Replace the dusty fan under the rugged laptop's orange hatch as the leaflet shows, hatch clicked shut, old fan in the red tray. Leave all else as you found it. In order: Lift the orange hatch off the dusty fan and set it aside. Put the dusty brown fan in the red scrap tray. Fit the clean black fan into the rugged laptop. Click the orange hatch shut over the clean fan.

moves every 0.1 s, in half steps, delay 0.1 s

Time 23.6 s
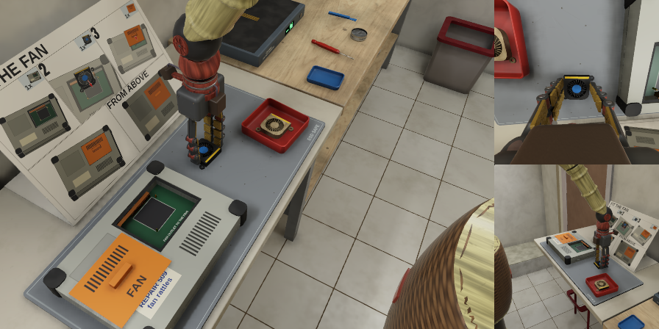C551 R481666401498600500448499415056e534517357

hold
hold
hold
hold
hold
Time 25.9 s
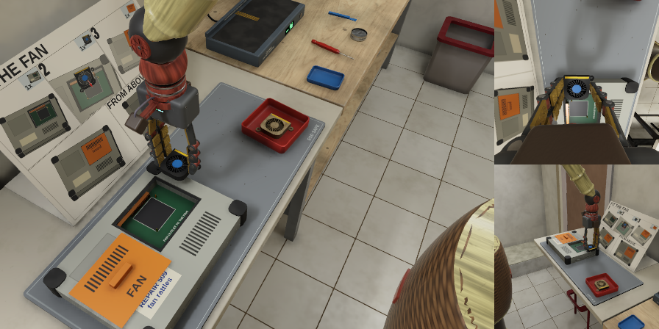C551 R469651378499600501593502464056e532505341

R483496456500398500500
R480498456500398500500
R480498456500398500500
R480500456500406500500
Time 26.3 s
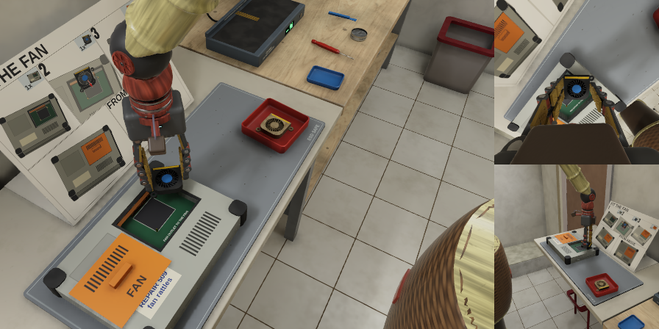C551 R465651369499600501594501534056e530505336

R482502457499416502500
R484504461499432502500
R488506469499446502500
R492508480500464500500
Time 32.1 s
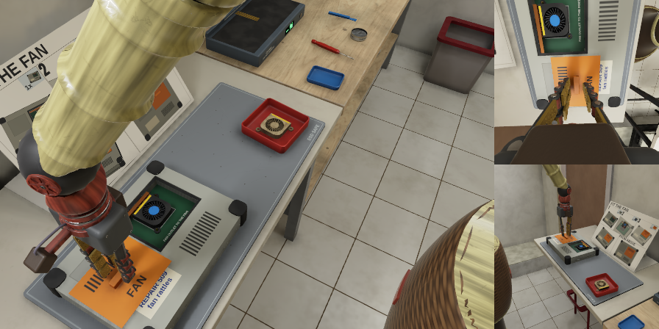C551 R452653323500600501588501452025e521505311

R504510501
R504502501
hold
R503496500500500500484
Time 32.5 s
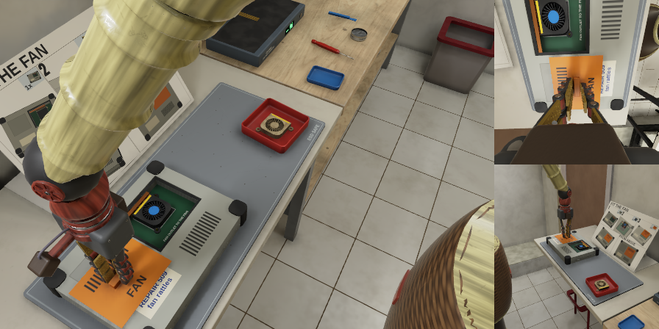C551 R451656323499600500588501452016e520507311

hold
hold
hold
hold
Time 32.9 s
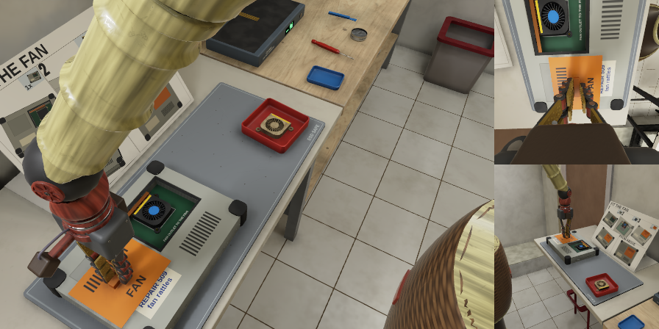C551 R451656323499600500588501452013e520507311

hold
hold
hold
hold
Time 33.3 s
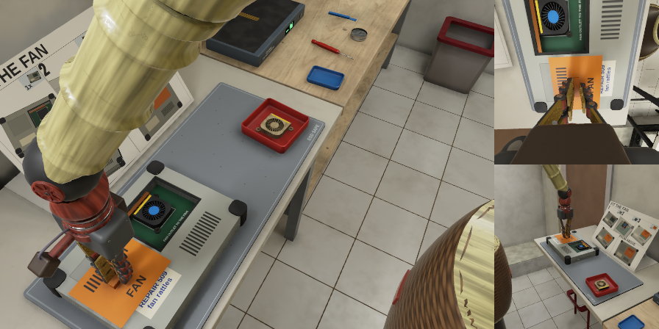C551 R451656323499600500588501452012e520507311

hold
R503488502
R505480506
R510476520
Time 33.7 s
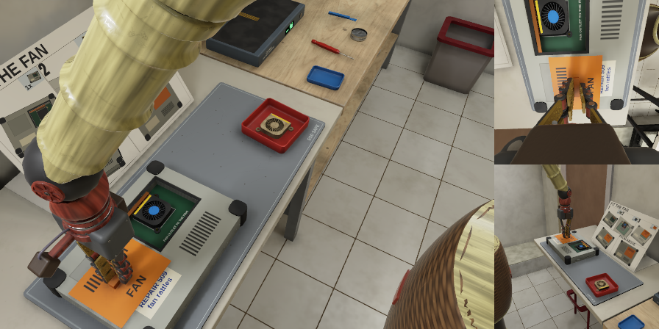C551 R452656323499600500588501452012e520507311

R518478537
R521480560
R524484576
R529492587
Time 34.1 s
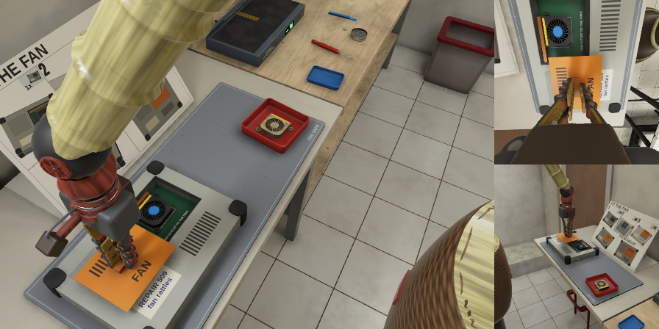C551 R454652329499600500588501452012e523504315

R529496587
R527498576
R522498562
R518500547
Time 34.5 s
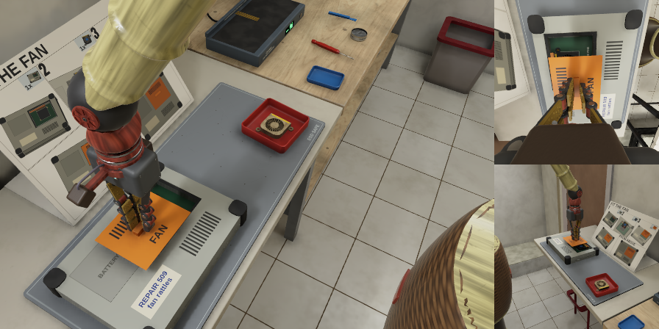C551 R459652346499600500588501452012e526503324

R515502538500500500500
R512504528
R508506520
R505504511
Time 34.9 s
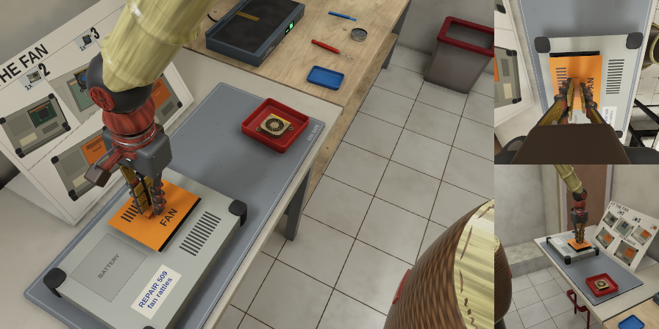C551 R462653354499600500588500452012e527504329

R503504502
hold
hold
hold
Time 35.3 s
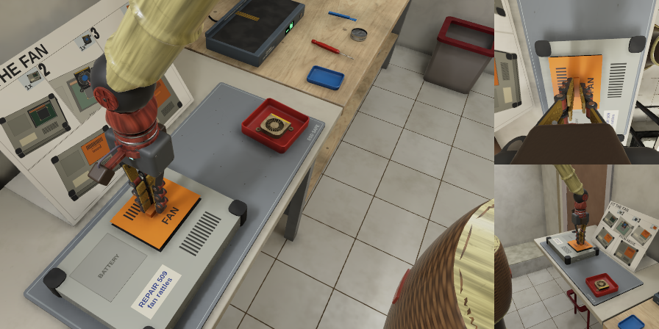C551 R462654356499600500588501452012e526506330

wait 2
R503502502
R504506501
R504510501
R504510501
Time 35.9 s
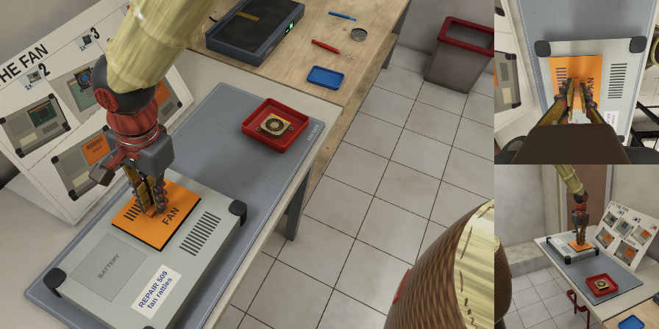C551 R462655356499600500588501452012e526506330

R504514501
R503516500
R503522500
R503528500
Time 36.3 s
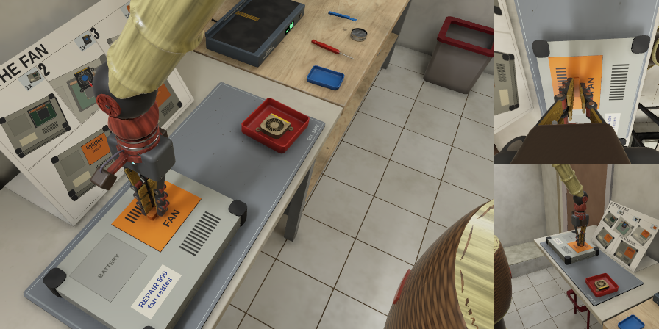C551 R462657356499600500588501452012e525507330

R503530500
R503526500
R503516500
R503504500
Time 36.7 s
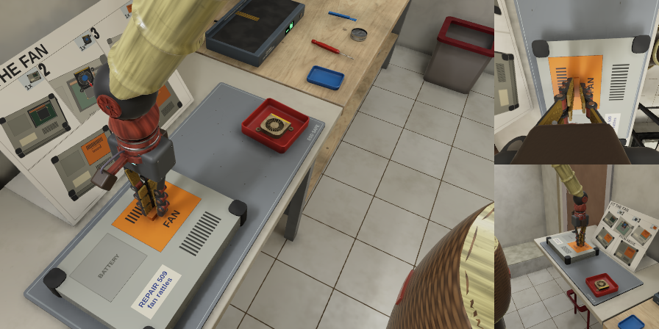C551 R462657356499600500588501452012e524509330

R504498501
R504494501
hold
R502492501
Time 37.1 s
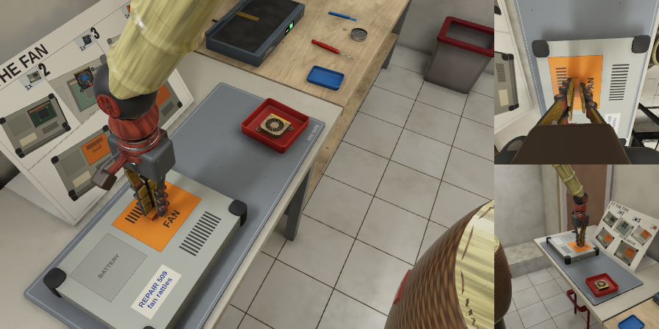C551 R462657356499600500588501452012e525508330

hold
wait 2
R502492501499500502512
hold
hold
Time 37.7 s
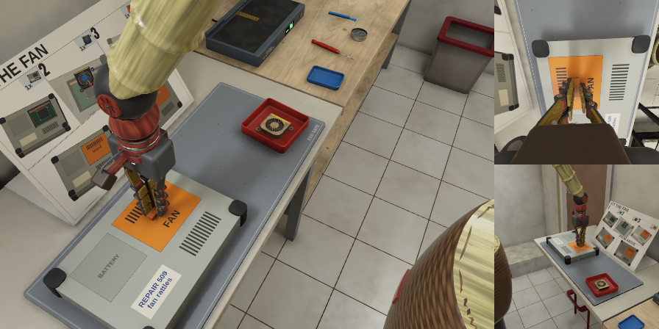C551 R462657356499600500588501452012e525507330

hold
R504496501
hold
R506494499
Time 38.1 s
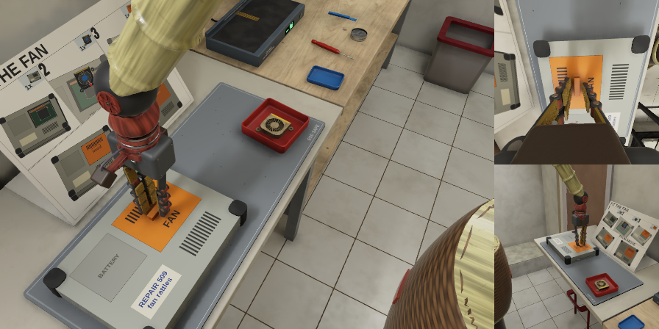C551 R462656356499600500588501452024e526507330

R503484500
R503468500500500500540
R504450501500500500540
R504434501500500500540
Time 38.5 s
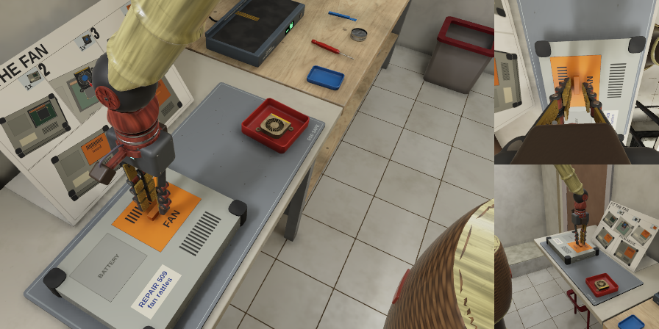C551 R462653356499600500588501452024e527505330

R503426502500500500540
R502430501500500500540
R502440501500500500540
R503454500498500499537
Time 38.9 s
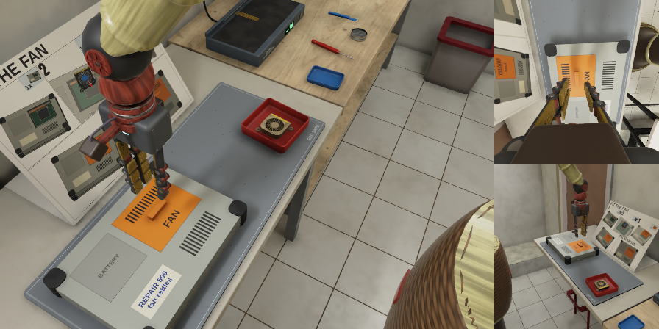C551 R462639356498600500588502452037e532497328

R502468501
R504482501
hold
R503494500
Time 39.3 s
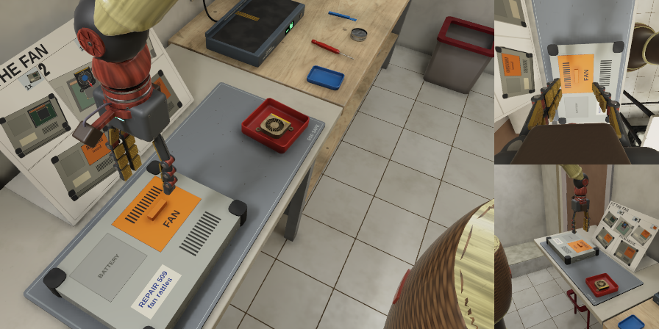C551 R462634356499600499588501452071e534494327

hold
hold
hold
hold
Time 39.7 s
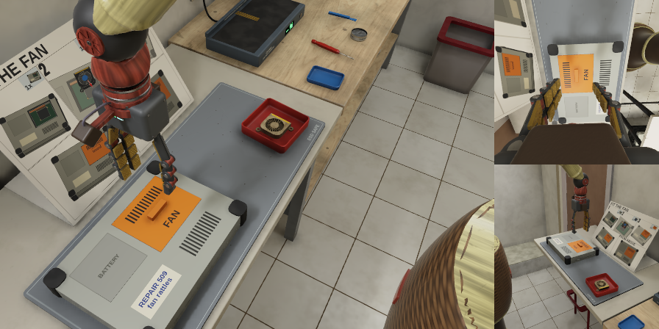C551 R462634356499600499588501452070e535493327

hold
hold
hold
hold
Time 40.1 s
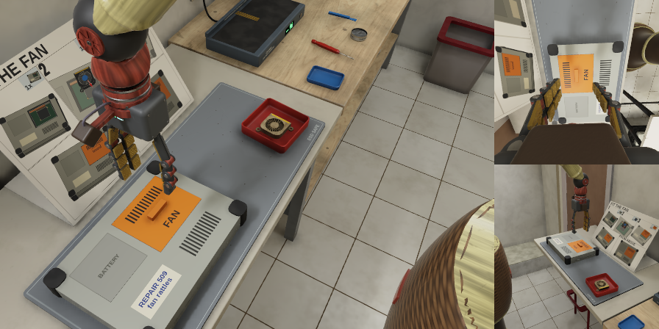C551 R462634356499600499588501452070e535493327

hold
hold
hold
hold
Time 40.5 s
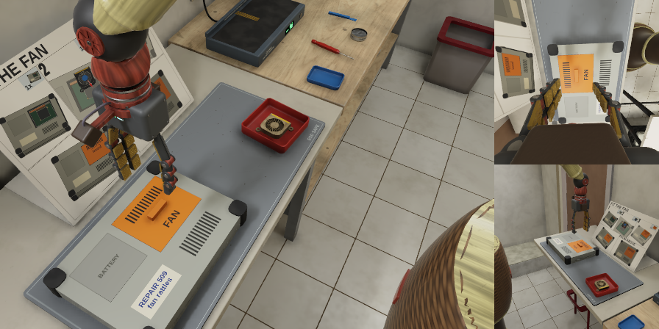C551 R462634356499600499588501452070e535493327

done
